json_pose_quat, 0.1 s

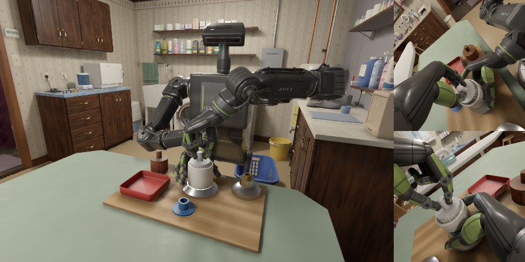R 509 75 52, 68 61 -42, 67 -75 0, 94, tips 15 -8 124, 24 101 126, 6 101 125, -10 41 66, -21 39 60. L 511 73 123, 0 1 -100, -8 100 1, 9, tips 15 -33 124, 25 -56 126, 6 -58 125, -10 -43 56, -22 -42 51. Base. Camera 1017 256 355, -89 -34 -29, -36 93 2
{"right": {"position": [0.509, 0.075, 0.052], "rotation": [0.192, -0.786, -0.300, -0.505], "gripper": 0.094, "thumb": [0.015, -0.008, 0.124], "index": [0.024, 0.101, 0.126], "middle": [0.006, 0.101, 0.125], "ring": [-0.010, 0.041, 0.066], "little": [-0.021, 0.039, 0.060]}, "left": {"position": [0.511, 0.073, 0.123], "rotation": [0.001, 0.040, -0.999, -0.007], "gripper": 0.009, "thumb": [0.015, -0.033, 0.124], "index": [0.025, -0.056, 0.126], "middle": [0.006, -0.058, 0.125], "ring": [-0.010, -0.043, 0.056], "little": [-0.022, -0.042, 0.051]}, "base": [0.000, 0.000, 0.000]}

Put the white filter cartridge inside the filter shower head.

{"right": {"thumb": [0.015, -0.009, 0.124], "index": [0.023, 0.101, 0.125], "little": [-0.022, 0.039, 0.059]}, "left": {"position": [0.511, 0.074, 0.106], "rotation": [0.000, 0.040, -0.999, -0.007], "gripper": 0.000, "thumb": [0.017, -0.051, 0.118], "index": [0.022, -0.045, 0.121], "middle": [0.006, -0.051, 0.122], "little": [-0.021, -0.042, 0.051]}}
